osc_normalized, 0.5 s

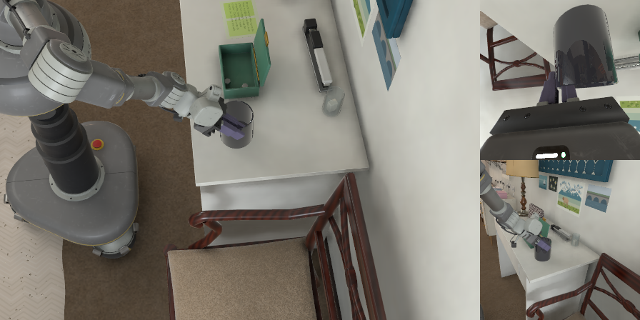R 551 -256 101, 73 -19 -65, 19 98 -7, 13. Camera 446 -1078 1487, 6 47 -88, 99 -11 1

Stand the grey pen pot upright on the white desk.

[0.002, -0.011, -0.031, 0.000, 0.000, 0.000, 1.00]
